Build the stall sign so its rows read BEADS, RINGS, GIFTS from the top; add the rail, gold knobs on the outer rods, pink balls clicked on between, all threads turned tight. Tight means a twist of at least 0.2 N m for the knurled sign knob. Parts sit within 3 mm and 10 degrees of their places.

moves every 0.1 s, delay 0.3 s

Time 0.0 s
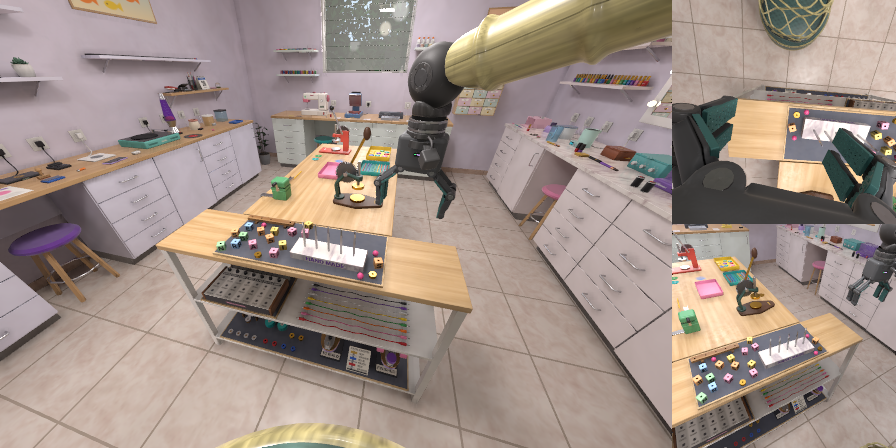C535 R539560354500600501411500545112e602472256 E526535

hold
B500500503
B501500512
B503500524
R498500501 B505500535
B506500546
R499500501 B506500556
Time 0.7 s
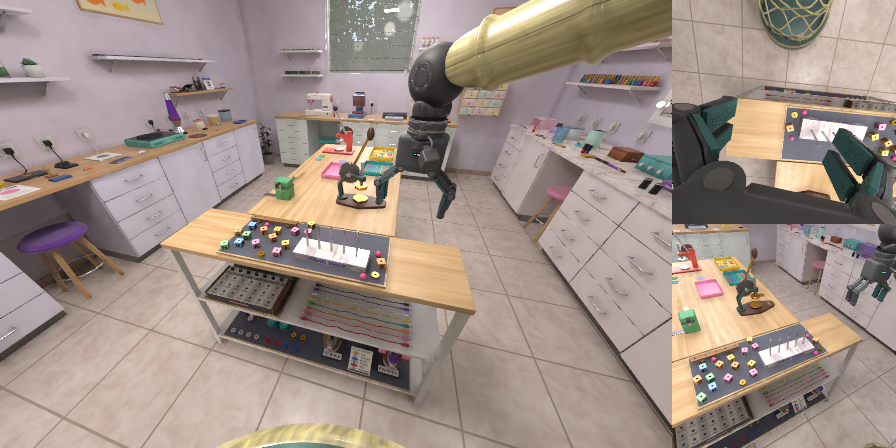C534 R539560354500600501411499545112e602472256 E526535

B507500564
B508501570
R499500501 B509501575
B509501577
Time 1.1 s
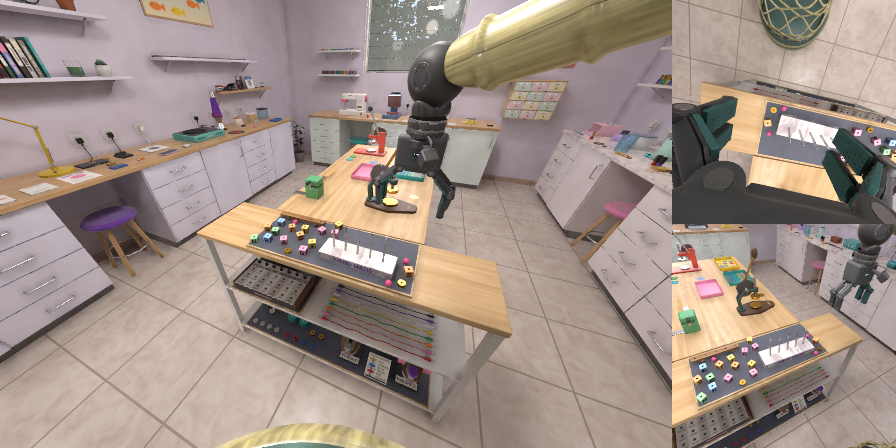C535 R538560354500600501411499545112e602471257 E526535

B509501578
R499500499 B509501578
B509501574
B509501569
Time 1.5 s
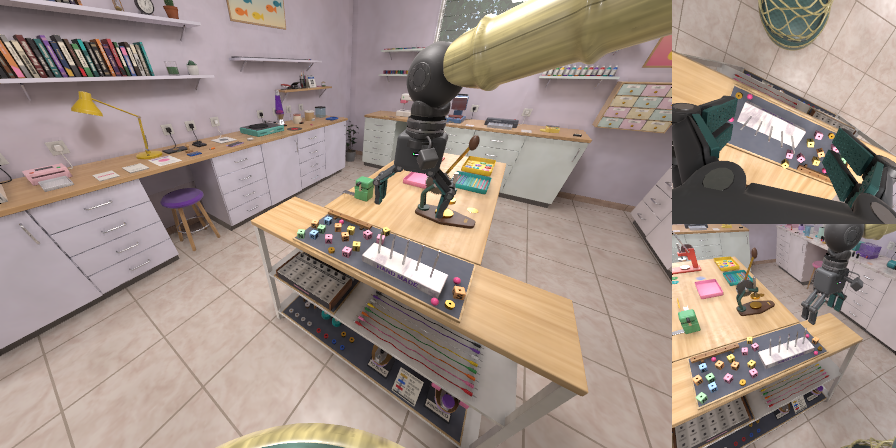C535 R538560354500600501411500545112e603471253 E526535

B508501562
B506500555
B505500545
R501499499 B504500535
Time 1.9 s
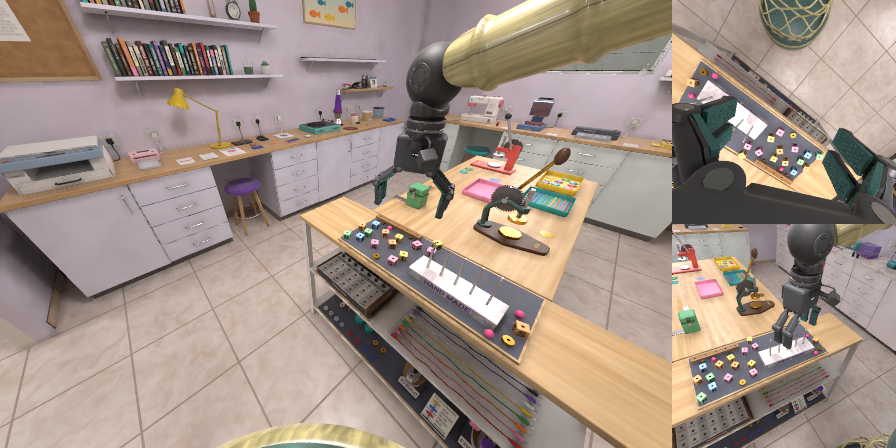C535 R538560354500600500411500545112e602471254 E526535

B503500523
R501500499 B501500511
R501499498
hold
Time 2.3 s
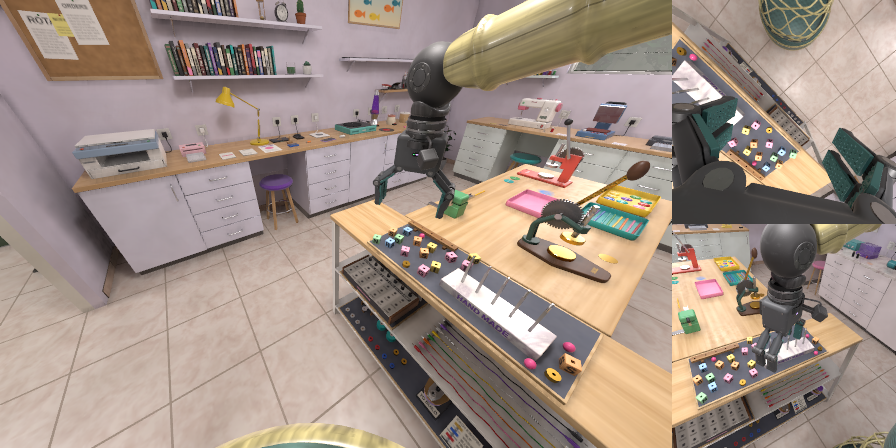C535 R538560354500600500411500545112e602471255 E526535

R500500500
hold
hold
hold
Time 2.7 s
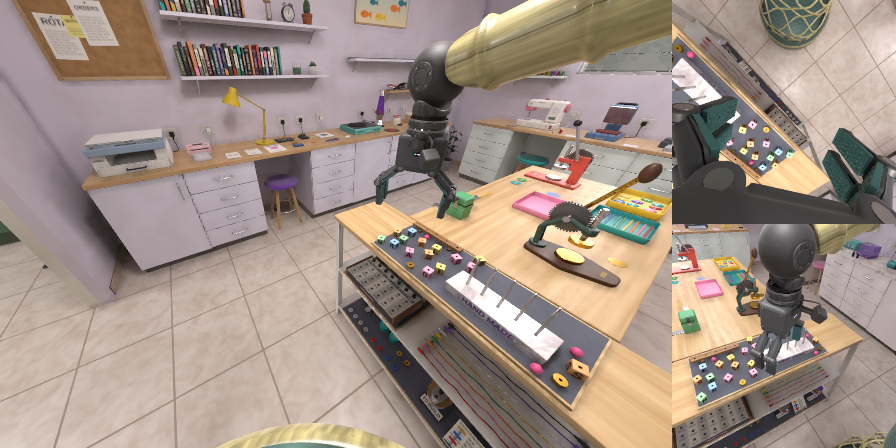C535 R539560354500600501411500545112e602471256 E526535

E496500
E477501
E446502
E413503
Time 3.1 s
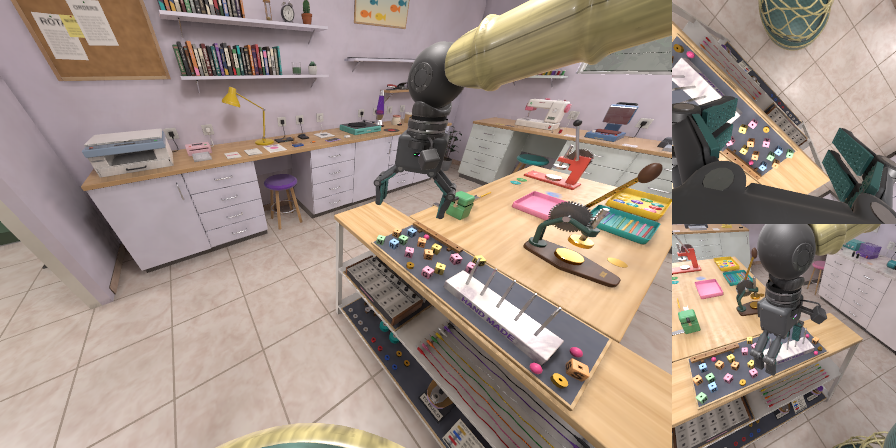C535 R539560354500600501411500545112e602471257 E526535

E391504
E386504
E401504
E432502
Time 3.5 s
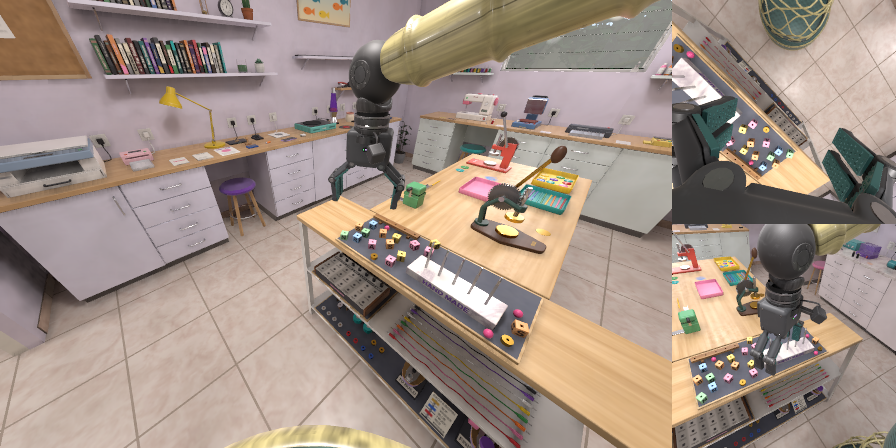C535 R507560360500600501403500522112e592471280 E513535

hold
hold
hold
hold
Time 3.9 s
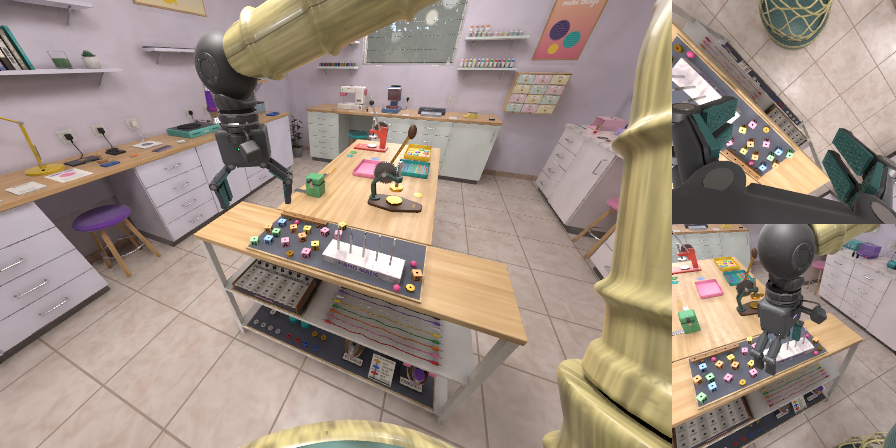C536 R455560353500600500402500483112e564471313 E490536

hold
hold
R502506506500503500460
R504514514500506500460
R506526523500508500460
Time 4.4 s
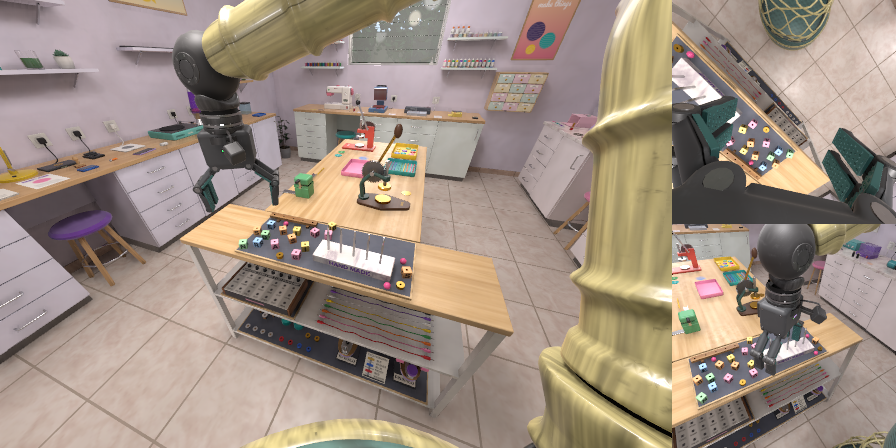C536 R452560352500600500402500480112e562471314 E488536

R507535529500508500460e495511517
R508541531500508500464e494515521
R509543532500507500500e493515521
R509543531500507500500e492515520
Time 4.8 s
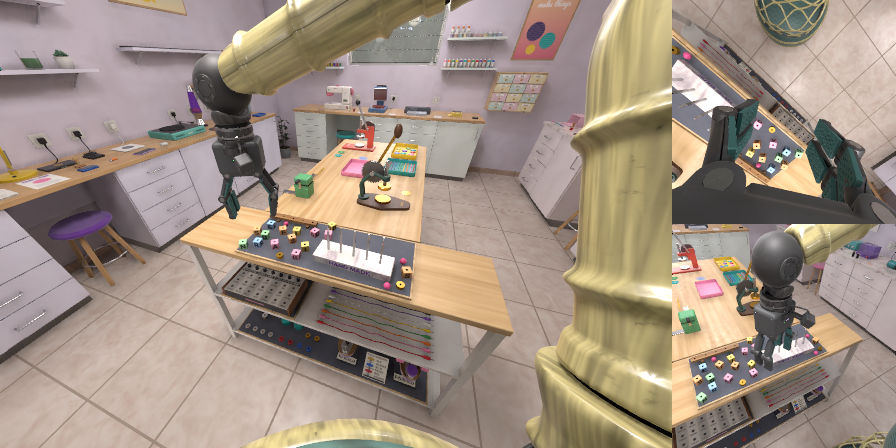C536 R454568359500600500401500489062e560472317 E488536

R508543531501507500500e491516520
R508544530501507500500e491517520
R508545530500508500500e490519521
R508544530500508500500e489520521
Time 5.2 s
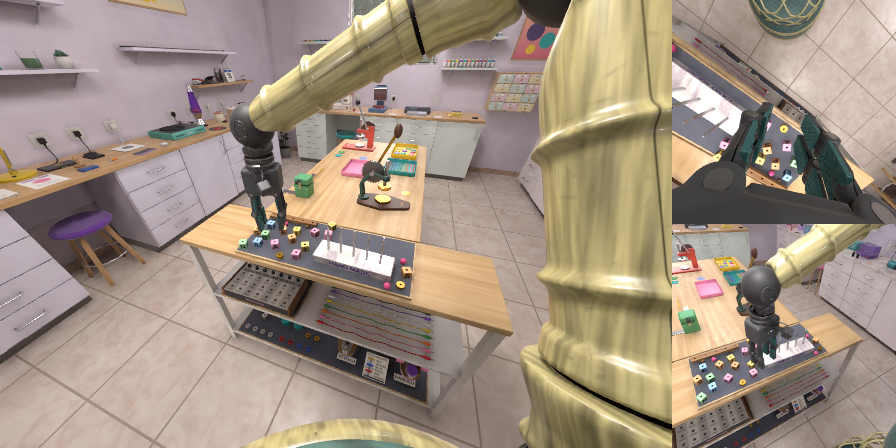C536 R458586373500600500400500500040e558479326 E488536

R507544529501507500500e489520521
R507543526501507500500e489520520
R507540523501507500500e490520518
R505532517501506500500
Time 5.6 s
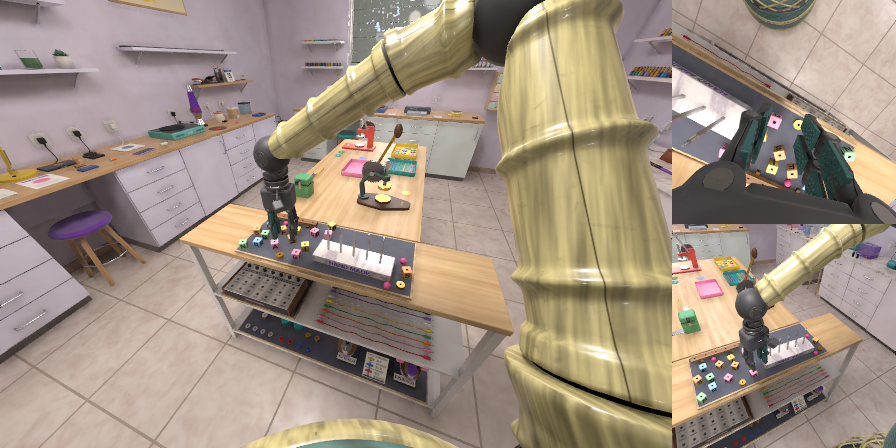C536 R461606386500600499401500511040e553487335 E488536

R502521510501504500500
R501511504501502500500
hold
hold
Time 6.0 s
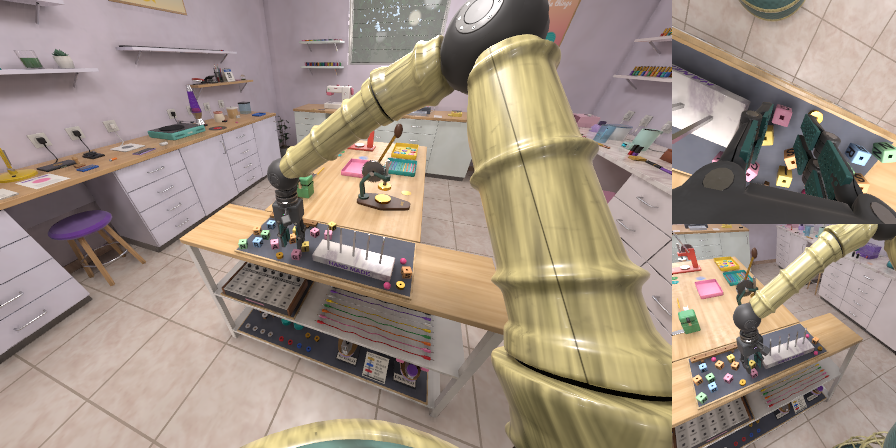C536 R464622395500600500402500521040e549496343 E488536

hold
R499500499
hold
R499500499
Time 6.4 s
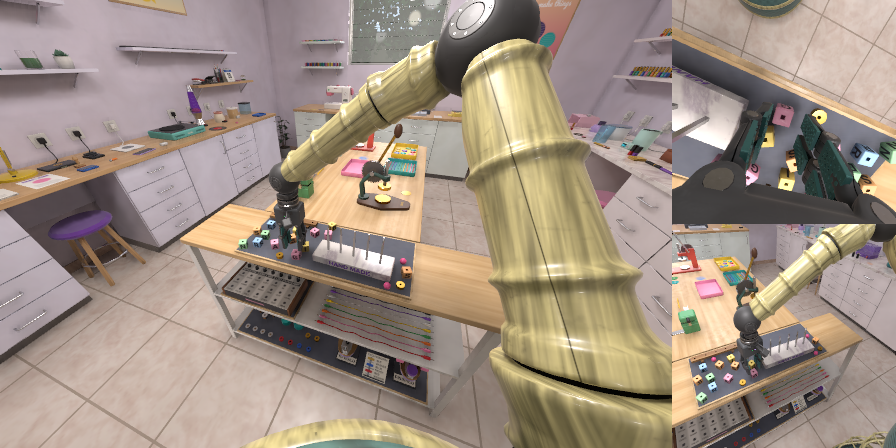C536 R464623395500600500402500522040e548497344 E488536

R499500499
hold
hold
R501509500
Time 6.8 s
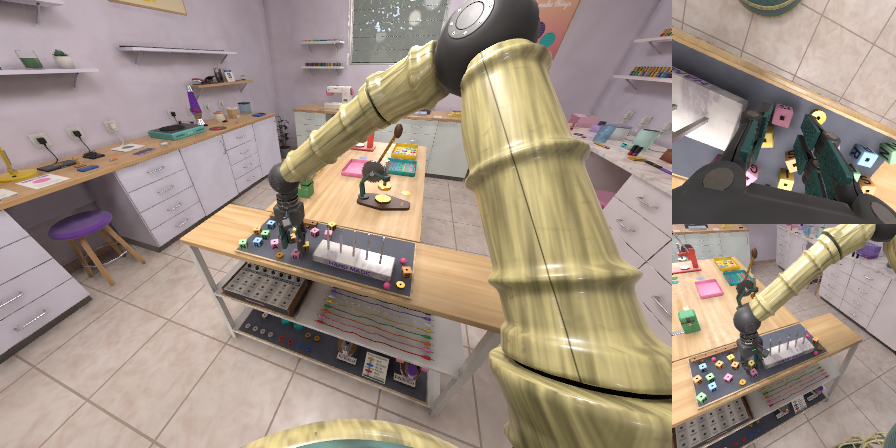C536 R464624395500600500402500522040e547497344 E488536

R502518500
R501521500
R500518500e497509507
R500512499
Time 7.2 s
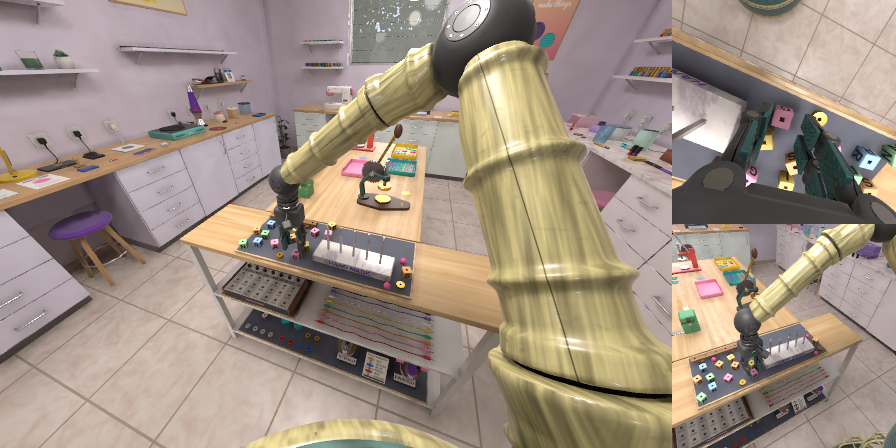C536 R464626395500600500402500522040e547497345 E488536

R500507500
hold
R500500500
R500500500500501500460
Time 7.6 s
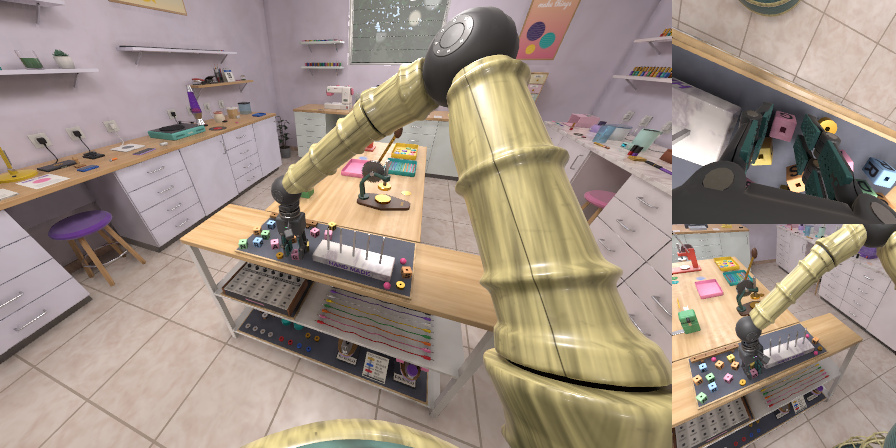C536 R464633395500600500402500522040e545501347 E488536

hold
R500499500500500500500
R500499499
hold
